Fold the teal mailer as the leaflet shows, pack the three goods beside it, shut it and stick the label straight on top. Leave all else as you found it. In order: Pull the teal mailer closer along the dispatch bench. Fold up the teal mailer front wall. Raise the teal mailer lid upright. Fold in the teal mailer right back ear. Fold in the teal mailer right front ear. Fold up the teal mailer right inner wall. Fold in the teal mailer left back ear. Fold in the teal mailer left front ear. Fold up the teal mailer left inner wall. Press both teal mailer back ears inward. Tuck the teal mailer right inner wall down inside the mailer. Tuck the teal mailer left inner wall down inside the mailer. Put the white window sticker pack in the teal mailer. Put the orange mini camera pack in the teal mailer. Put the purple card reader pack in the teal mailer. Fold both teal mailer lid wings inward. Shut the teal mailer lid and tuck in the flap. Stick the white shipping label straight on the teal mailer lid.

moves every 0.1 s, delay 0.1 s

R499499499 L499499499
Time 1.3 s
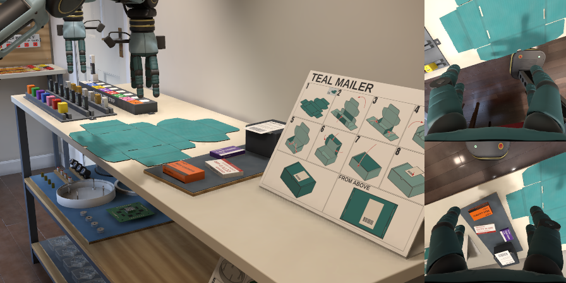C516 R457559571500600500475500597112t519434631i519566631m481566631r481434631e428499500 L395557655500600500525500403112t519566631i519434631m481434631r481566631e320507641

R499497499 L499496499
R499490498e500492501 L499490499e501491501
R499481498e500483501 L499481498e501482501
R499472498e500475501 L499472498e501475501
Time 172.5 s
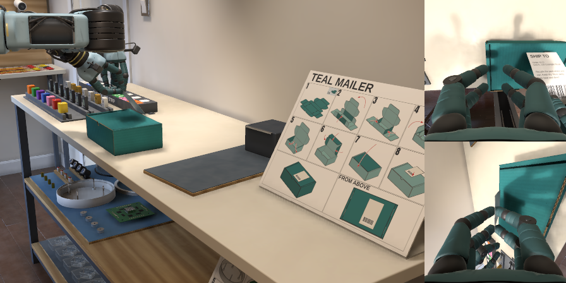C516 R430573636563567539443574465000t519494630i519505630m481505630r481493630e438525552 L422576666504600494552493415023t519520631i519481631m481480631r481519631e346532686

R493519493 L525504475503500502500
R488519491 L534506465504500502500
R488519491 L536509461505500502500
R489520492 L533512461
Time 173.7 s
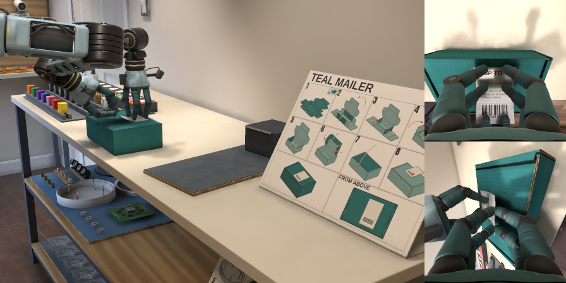C516 R424587632564566540444575465000t519494630i519505630m481505630r481493630e436532553 L441592643500600500552500414023t519519631i519481631m481480630r481519630e367535662

Rt500499500i500501500m500501500r500499500
Rt500497500i500503500m500503500r500497500 Lr500502501
Rt500495500i500505500m500505500r500495500 Li500499501m500501501
Rt500483501i500519500m500518500r500482500
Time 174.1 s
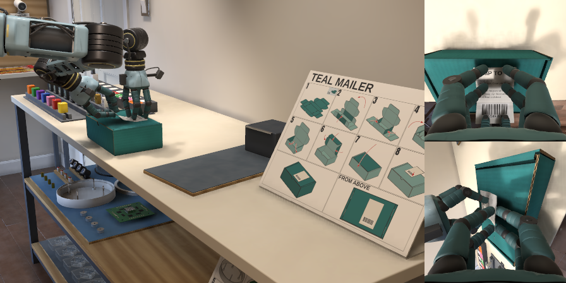C516 R424587632564566540444575465002t519491630i519509631m481508630r481490631e436533553 L441592643500600500552500414023t519519631i519481631m481480630r481519630e367535662

Rt500480500i500526498m500521500r500481500
Rt500484500i500526497m500517500 Lt500501500r500502501
Ri500519497r500492500 Lt500501501i500498501m500500501
Ri500514497 Lr500502501
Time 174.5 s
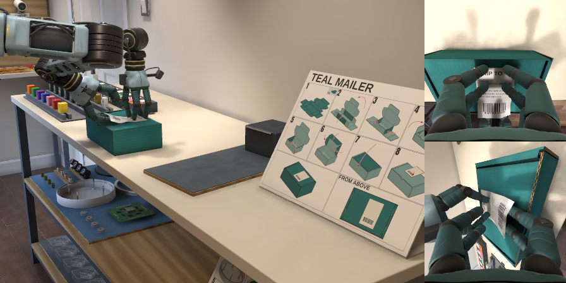C516 R424587632564566540444575465043t519472631i519531630m481527631r481473631e436533553 L441592642500600500552500414022t518520631i519481631m481481631r481520631e367535662

Ri500510498 Li500497501
Ri500508499 Lt500502501
Ri500506500 Li500497501
Ri500494502
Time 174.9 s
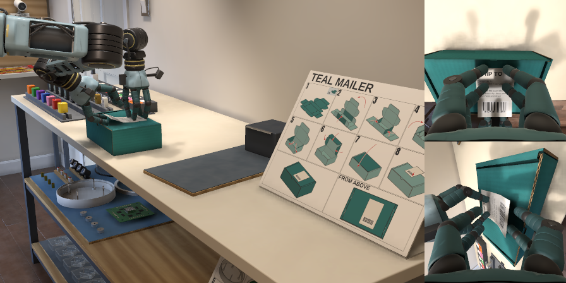C516 R424587631564566540444575465053t519471631i519540629m481528631r481472631e436532553 L441592642500600500552500414022t518519631i519481631m481480631r481520631e367536662

Ri500490502 Lm500499501
Lt501502501i500496502
Ri500494501
hold
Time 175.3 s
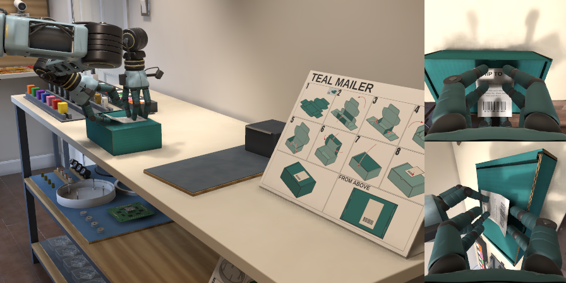C516 R424587631564566540444575465043t519471631i519530631m481528631r481472631e436532553 L441592642500600500552500414022t519519631i519481631m481480631r481521631e367536662

R501501501
L499507501500499500500t500503500i500495501
hold
R500500501 Lm500499500r500500501
Lt500502501r500500501
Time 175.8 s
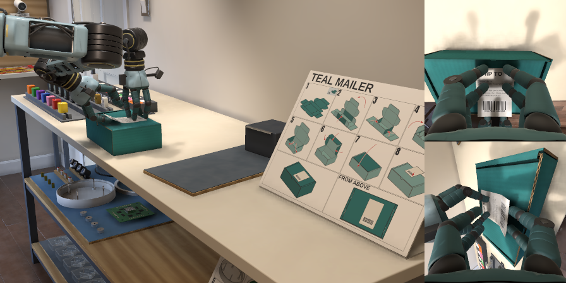C516 R424587632564566540444575465042t519471631i519529631m481528631r481472631e436533553 L441592642501600500552500415023t519521631i519481631m481480631r481521631e367536662

Lr500499500
Lm500499500r500501500
R497498498500500501500 Lr500501500
R492495494499500502500 Li500495502
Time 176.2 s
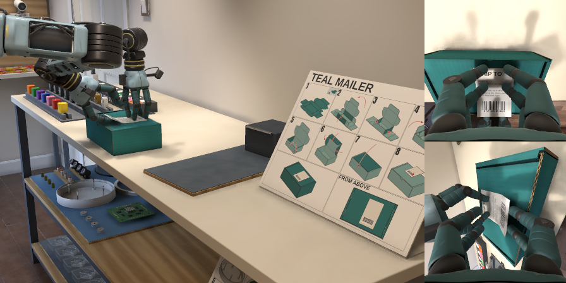C516 R424587632563566540444575465042t519471631i519529631m481528631r481472631e436533553 L441592642501600500552499415024t519521631i519480631m481480631r481520631e367536663

R490489488497500505500 L499506502500500501500t500501501
R492483482494501509500e507488486
R502478475491502514500e511483473 L498501501
R514475469489502518500 L496491499m500501500r500500499
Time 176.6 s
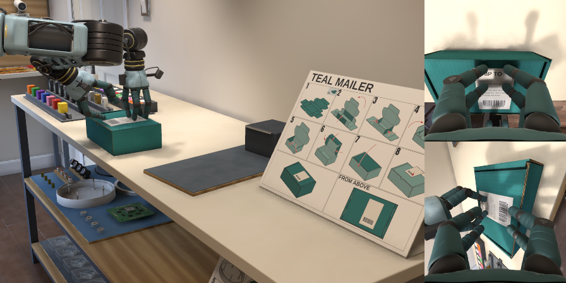C516 R421582626557574535437567461042t519471631i519529631m481529631r481472631e438530549 L441592642501600500552499415024t518521631i519480631m481479631r481521631e367536663

R526474463488501520500 L491484496
R533475458487500521500 L486480491t500499500i500498500r500499500
R537477455488500520500 L479484486t500499499i500502499
R540479454489500519500 L474491484t500499499i500504498
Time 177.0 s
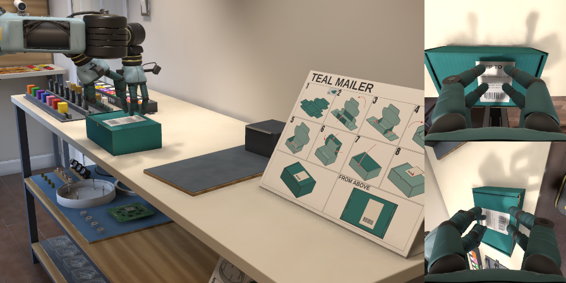C516 R431574613538590523423544453042t519471631i519529631m481529631r481472631e441524530 L438587640501600500552500415028t519521632i519477632m481480631r481520631e365534666

R542482455489500517500 L472501484i500503499
R544484456489500517500 L474509486
R545485457490500516500 L480516489i500501500
R545485457490501515500 L488521494
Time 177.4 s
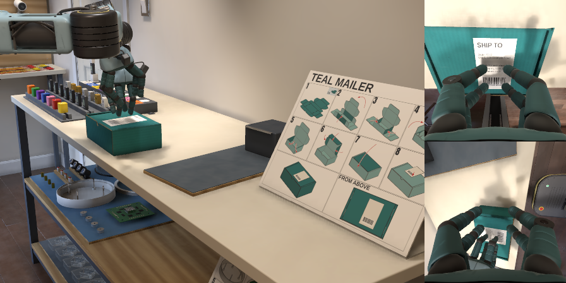C516 R446569597518598512417522449042t519471631i519529631m481529631r481472631e440522515 L430589635501600500552500415025t519520631i519479631m481480631r481520631e361537671

R536488465492501512500 L495519498
R521493478 L499512501
R507497492498500503500 L503505503
R501500499 L507505506
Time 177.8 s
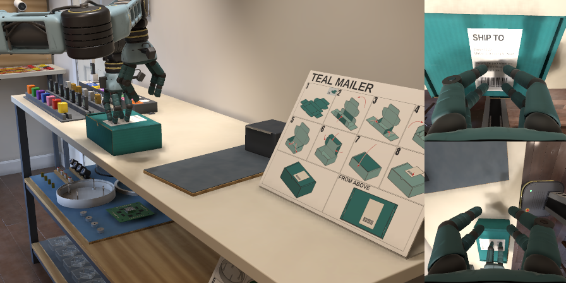C516 R454566588507600505415509449042t519471631i519529631m481529631r481472631e439521510 L429593634501600500552500415024t519520631i519479631m481480631r481520631e361538671

L511504509
L514504510
L514504510
L514504510t500501501
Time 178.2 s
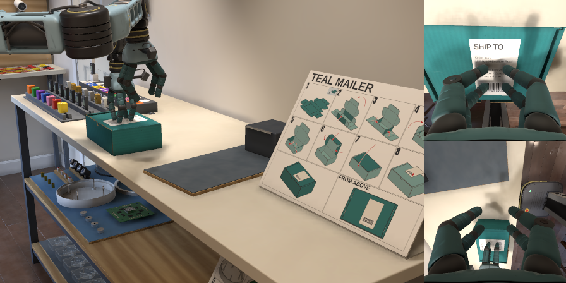C516 R455566588507600505415509449042t519471631i519529631m481529631r481472631e439521510 L433593637500600500552500415022t518519630i519481630m481480631r481520631e363538669

L509495511500498499500
L501478513500495498500
L489463518500492496500i500498501
L476455524499491495500i500499500
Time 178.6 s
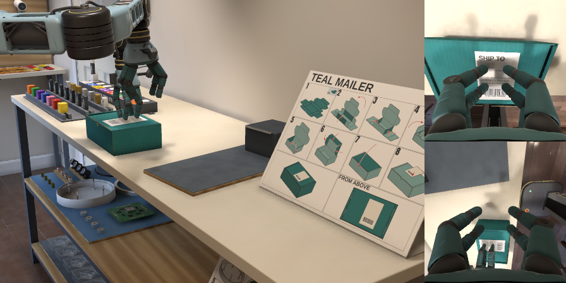C516 R455567588507600505415508449042t519471631i519529631m481529631r481472631e439521510 L435587641502600500556499417024t518520631i519480631m481480631r481520631e362535671

L466459530499491494500t500508500i500492500m500492500r500508500
L460465535499491495500
L456472537499491495500
L453477538499490496500
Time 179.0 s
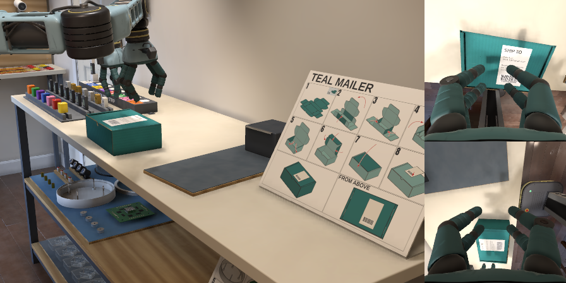C516 R455566588507600505415509449042t519471631i519529631m481529631r481472631e439521510 L423574652510599500564493424038t518528631i519473631m481474631r481526631e349532684

L451482538500490496500
L449484538500490496500r500501500
L448486538500491495500
L448486539499491495500
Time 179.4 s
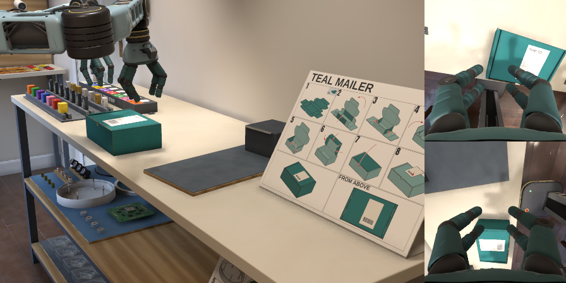C516 R455566588507600505415509449042t519471631i519529631m481529631r481472631e438521510 L406569665516599501572489432040t518528631i519472631m481472631r481528631e329531694

L457489532499492496500
L473493519
hold
hold
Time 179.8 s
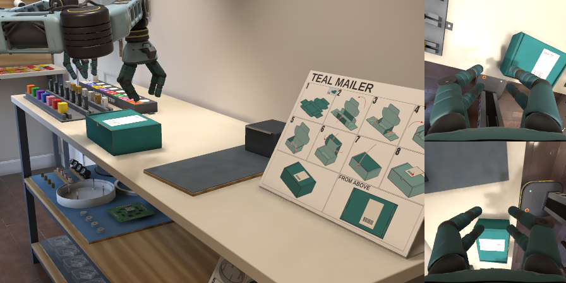C516 R454566588507600505415509449042t519471631i519529631m481529631r481472631e439521510 L395566673520598501576485437040t518528631i519472631m481472631r481528631e314529697

hold
hold
hold
hold
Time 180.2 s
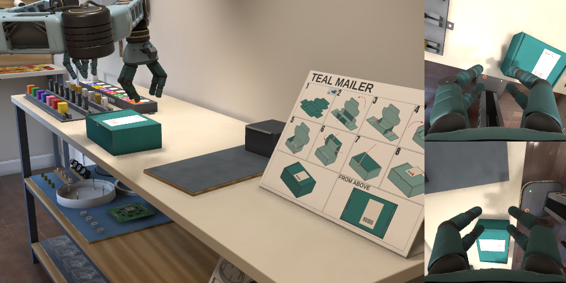C516 R455566588507600505415509449042t519471631i519529631m481529631r481472631e439521510 L396566673520598501576486437040t518528631i519472631m481472631r481528631e314529697

R498498499e500496501
hold
hold
hold
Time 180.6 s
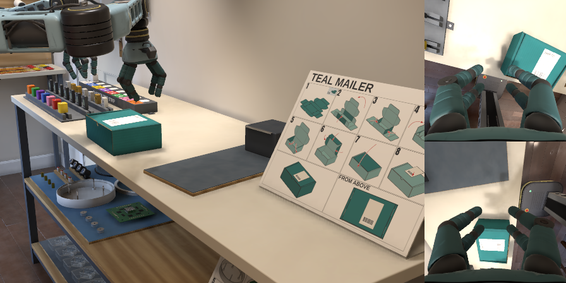C516 R455566588507600505415509449042t519471631i519529631m481529631r481472631e438520510 L396566673520598501576486437040t518528631i519472631m481472631r481528631e314529697

hold
hold
hold
hold
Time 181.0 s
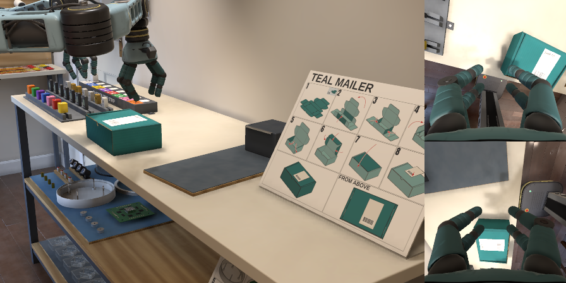C516 R455566588507600505415509449042t519471631i519529631m481529631r481472631e438520510 L396566673520598501576486437040t518528631i519472631m481472631r481528631e314529697

hold
hold
hold
hold
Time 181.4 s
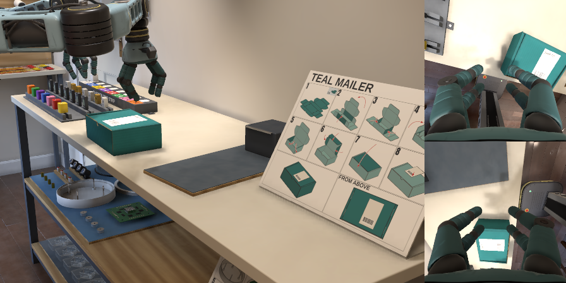C516 R455566588507600505415509449042t519471631i519529631m481529631r481472631e438520510 L396566673520598501576486437040t518528631i519472631m481472631r481528631e314529697

done
